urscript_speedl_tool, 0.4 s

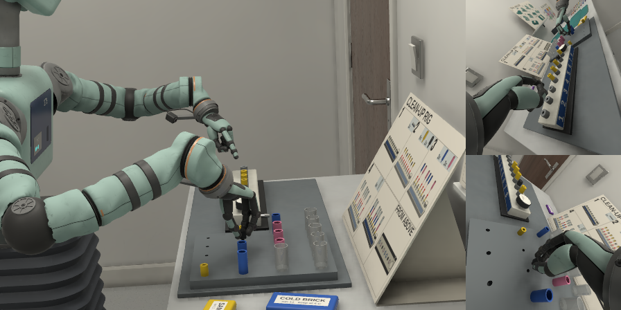R -19 508 1358, 5 100 4, 77 -7 64, 7, tips 12 29 104, 20 49 105, 6 48 105. L -50 485 1806, 17 97 -20, -62 26 74, 0, tips 28 -65 80, 24 -93 102, 5 -34 53. Base. Camera 576, -2 26 97, 100 7 0

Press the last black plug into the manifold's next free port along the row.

speedl(in_tool([0.145, 0.130, -0.054, 0.00, 0.00, 0.00]), a=5) # right
rq_move(255) # right
set_thumb([0.000, 0.000, 0.000]) # right
set_index([0.000, -0.003, -0.001]) # right
set_middle([-0.002, -0.002, -0.001]) # right
speedl(in_tool([0.000, 0.000, 0.000, 0.00, 0.00, 0.00]), a=5) # left
rq_move(255) # left
set_thumb([0.000, 0.000, 0.000]) # left
set_index([0.000, 0.000, 0.000]) # left
set_middle([0.000, 0.000, 0.000]) # left
set_base([0.000, 0.000, 0.000])
